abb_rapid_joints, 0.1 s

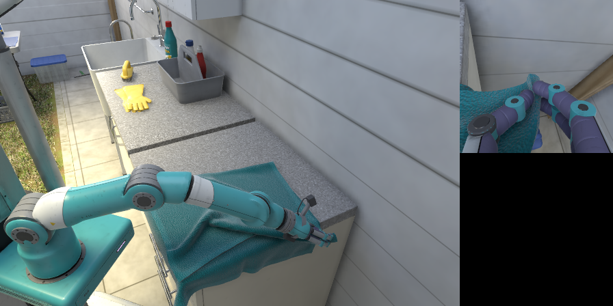R joints -21 66 49 -5 6 69, 744 255 900, 81 30 -51, 50 -80 33, 0, tips 0 -9 123, 10 3 124, -10 6 124. Torso joints 490. Camera 671 -350 1578, -25 77 -58, 95 31 0
MoveAbsJ [-20.5,65.5,49.4,-5.0,6.4,69.4], vmax, fine, tool0;
g_MoveTo 0.0;
Set_thumb [0.0,-8.8,122.7];
Set_index [9.7,3.4,123.7];
Set_middle [-9.7,6.5,124.1];
Set_torso [490.2];

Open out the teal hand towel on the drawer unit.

MoveAbsJ [-19.4,66.6,48.8,-3.0,4.0,67.9], vmax, fine, tool0;
g_MoveTo 0.2;
Set_thumb [0.0,20.2,102.7];
Set_index [9.7,-19.4,109.1];
Set_middle [-9.7,-19.0,109.1];
